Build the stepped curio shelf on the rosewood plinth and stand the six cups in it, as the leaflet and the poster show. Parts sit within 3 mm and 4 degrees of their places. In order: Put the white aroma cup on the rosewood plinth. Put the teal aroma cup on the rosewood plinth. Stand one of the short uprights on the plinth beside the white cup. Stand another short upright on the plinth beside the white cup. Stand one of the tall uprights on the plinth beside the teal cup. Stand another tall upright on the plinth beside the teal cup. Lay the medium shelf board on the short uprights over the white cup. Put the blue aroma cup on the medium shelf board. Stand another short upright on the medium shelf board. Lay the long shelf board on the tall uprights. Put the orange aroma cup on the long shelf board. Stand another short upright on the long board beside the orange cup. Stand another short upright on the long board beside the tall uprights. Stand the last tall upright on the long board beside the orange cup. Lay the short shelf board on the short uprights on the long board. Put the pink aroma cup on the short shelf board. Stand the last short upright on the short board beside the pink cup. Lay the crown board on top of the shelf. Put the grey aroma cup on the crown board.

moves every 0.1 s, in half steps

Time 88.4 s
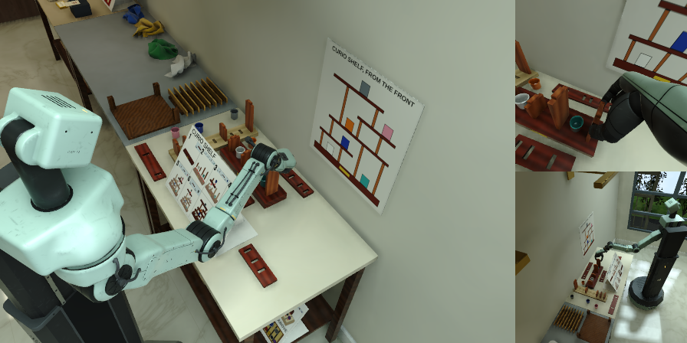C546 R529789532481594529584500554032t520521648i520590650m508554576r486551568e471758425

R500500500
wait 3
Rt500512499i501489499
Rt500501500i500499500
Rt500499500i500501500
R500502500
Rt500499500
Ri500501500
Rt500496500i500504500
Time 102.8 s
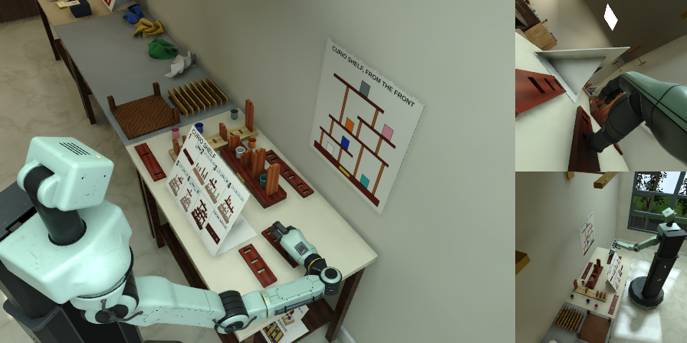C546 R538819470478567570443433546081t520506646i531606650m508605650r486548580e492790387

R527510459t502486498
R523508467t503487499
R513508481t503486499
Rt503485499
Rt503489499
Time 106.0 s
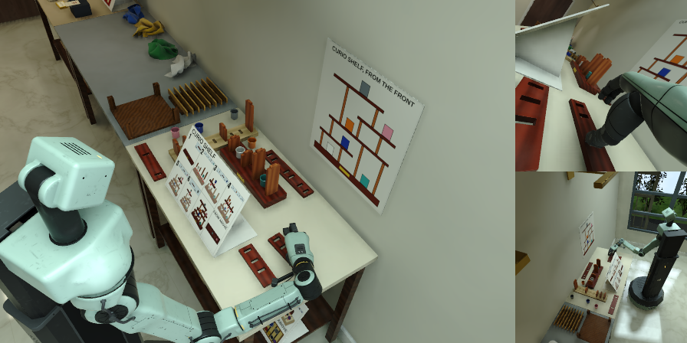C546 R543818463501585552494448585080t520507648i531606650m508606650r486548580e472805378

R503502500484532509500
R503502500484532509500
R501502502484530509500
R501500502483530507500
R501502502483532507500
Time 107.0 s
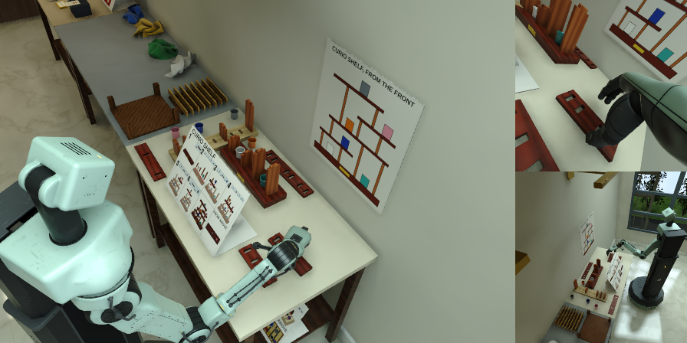C546 R545820462506598520553480582080t520507648i531606650m508606650r486548580e464808383

R504502502484532509500
R504502502483532507500
R504500502483528507500
R503502500485524506500
R503502500489520505500
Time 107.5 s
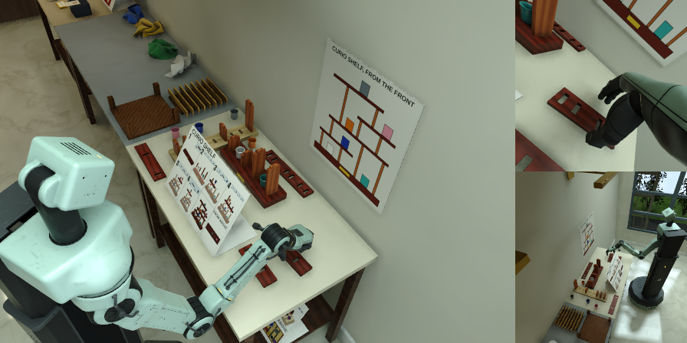C546 R546821462502600504575496566080t520507648i531606650m508606650r486548580e466805390

R503500500492514503500
R501500502496506501500
hold
hold
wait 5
R500502500
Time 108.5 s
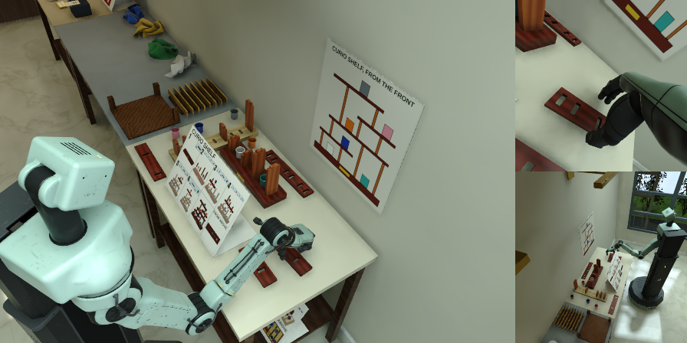C546 R547821462501600500579500561080t520507648i531606650m508606650r486548580e466804392

hold
R500500500
hold
R500500500t500502500m500499500
R500514500t500505500i500496500m500495500
R498534501500500503500t500506500
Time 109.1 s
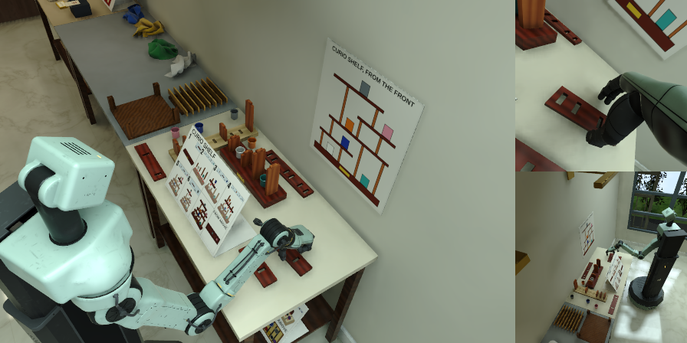C546 R547824462500600500579500561074t520510648i531604650m508603650r486548580e466804392

R500538503t500505500i500496500m500495500
R500532500t500505500i500495500m500495500
R500518500t500505500m500495500
R499506498i500495500m500495500
R499504498t499504500i500495500m500495500
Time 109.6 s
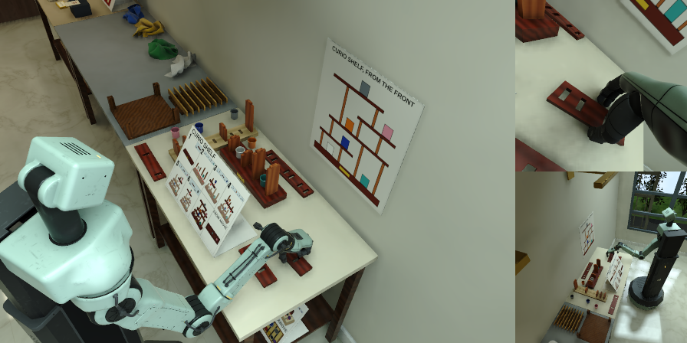C546 R547829462500600500579500561061t520516648i531598650m508596650r486548580e464805391

R500504500500500500500i500495500m500495500
Rt500499500i500495500m500495500
R499504498i500495500m500495500
Ri500495500m500495500
Ri500495500m499500500
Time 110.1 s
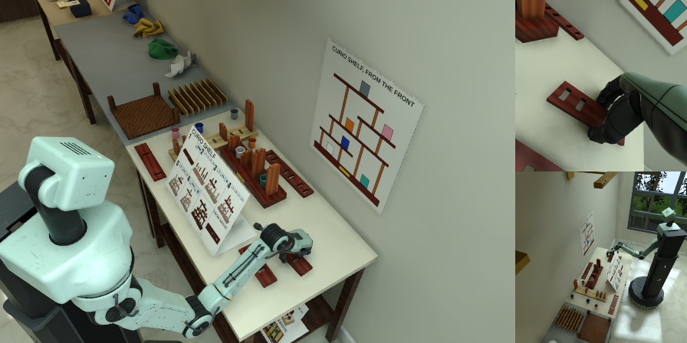C546 R547829463500600500579500561056t520516649i531593650m508589650r486548580e464806390

Ri500494500m500501500
Ri500494500
Ri500494500
Ri500493500
Rt500505500i499497499m500498500
Rt501519498i499491498m500492498r500500498
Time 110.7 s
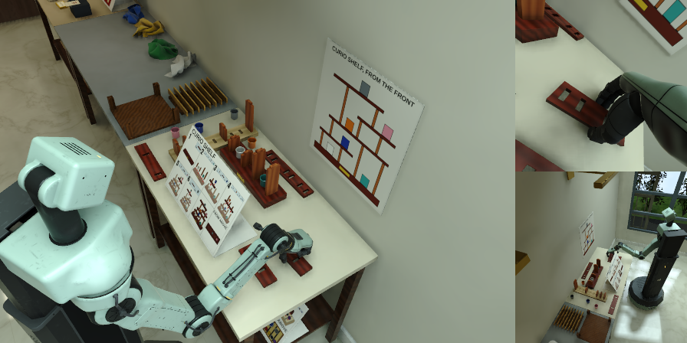C546 R547829463500600501579499561053t520516649i531588650m508589650r486548580e464806390

R499502498t502533494i498484496m499486496r500500496
R500486500t503538491i498481495m499484494
R501464502i498480495r500500496
R512438511500496500500t503538491i498478495m500482495r500500497
R524424520500490500500r500500497
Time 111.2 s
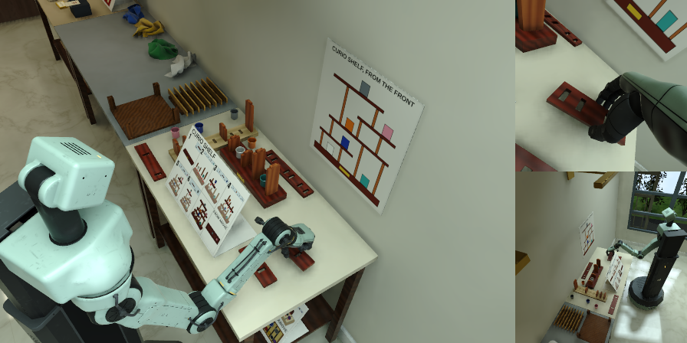C546 R548820464500600500578500563049t519519649i531587650m508588649r486549574e467804393

R536416531500486500500t503538490i498479495r500501497
R544414538500484500500
R547414540500480500500t504539490r500501497
R547416540501480502500
R549416542501480502500r500501497
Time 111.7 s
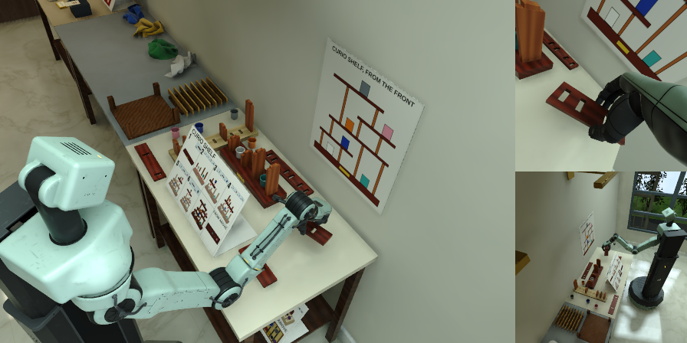C546 R561796475499600500566501575049t519519649i531587650m509588650r486550570e485788404

R550416541500480500500
R550418541502482499500
R549418542503482500500r500501499
R547418543503480500500
R549420542502480499500
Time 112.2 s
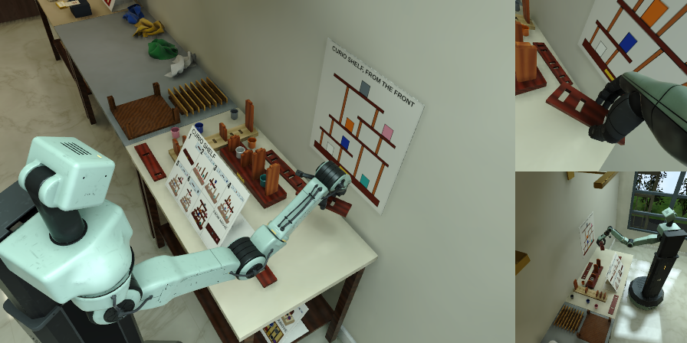C546 R575774486498600499550502587049t519519649i531587650m509588650r486551567e503762414

R544428535502484499500
R539436531502486499500
R531448527503488498500
R522460521503492498500t505539490
R514476512502496499500
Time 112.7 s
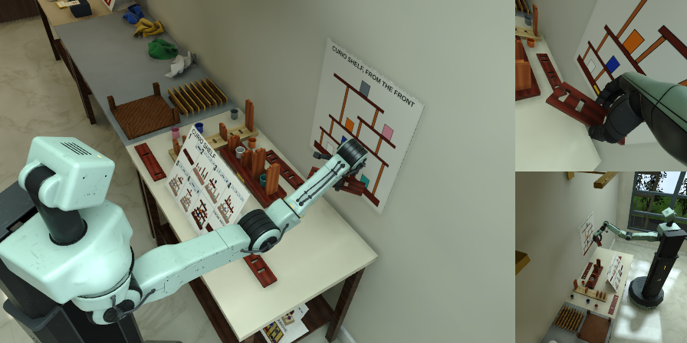C546 R583760494498600500539501592049t519519649i531587650m509588650r486551567e511736419

R506490505502498499500
hold
R500500500
hold
B499500499
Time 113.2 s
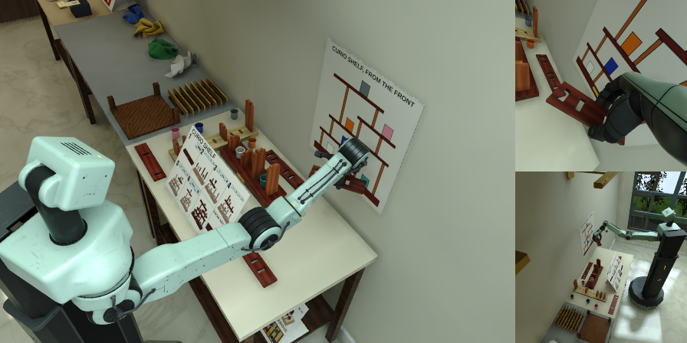C546 R584759494498600500539500592049t519519649i531587650m509587650r486551567e512733419

B493500494
B485500486
B478500477
R496496498 B470501470
B463501463
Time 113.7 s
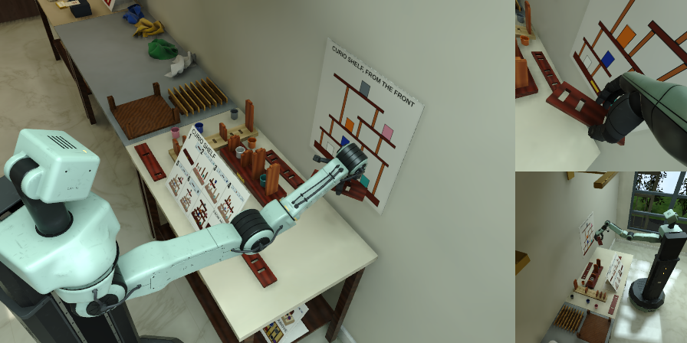C546 R583759486498600500546500589049t519519649i531587650m509587650r486551567e506734417

B457502459
R498498501 B451502453
B447502449
B443503445
B440503442
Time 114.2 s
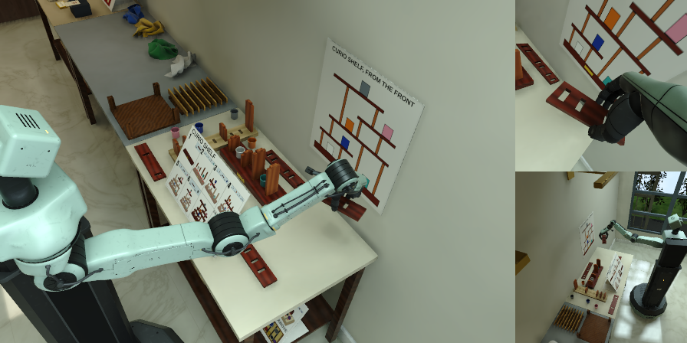C546 R579759467499600501563500578049t519519649i531587650m509587650r486551567e491734415

B439503442
R499498502 B439504441
B439504441
B440503444
Rt506539490i497480495m498483494 B443503447
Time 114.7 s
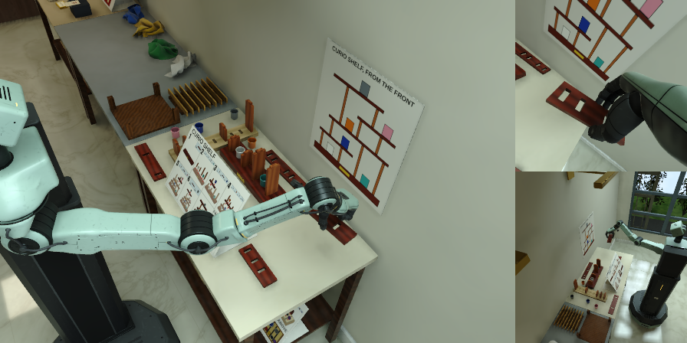C546 R569759447499600501578500562049t520519649i531587650m509587650r486551567e471734416

B446503448
B451503453
B457502459
B463502466
R502500501t502539490m500484495 B470501472
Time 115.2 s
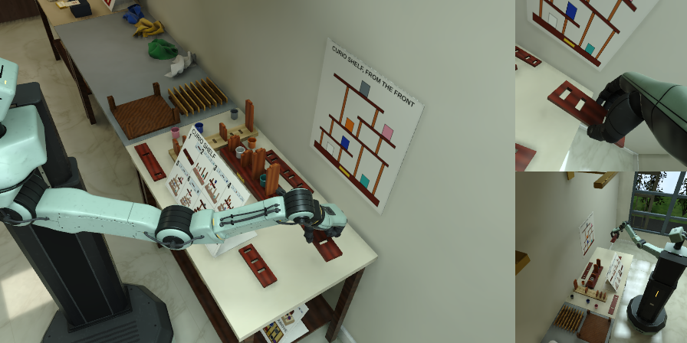C546 R559759434499600501588500548049t522518649i530587650m507587649r486551567e457734419

B477501479
R500500500 B485501486
R500500500 B493501493
B496501499
B493501500
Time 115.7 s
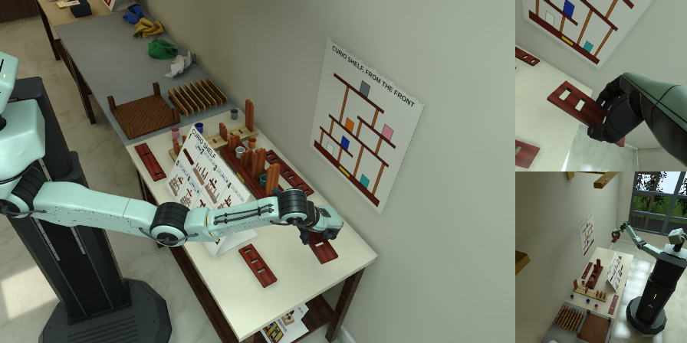C546 R557759433499600501589500545049t521518649i530587650m508587649r486551567e453734422

B487501502
Rt501539490 B480501505
B474500509
B468500512
B462500512
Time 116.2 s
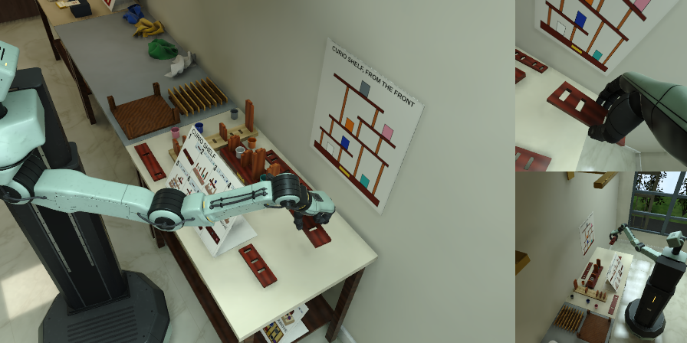C546 R552759449499600501589500546049t519518649i530587650m508587650r486551567e449734435

B456500513
B452499516
B449499517
B445499515
B442499515
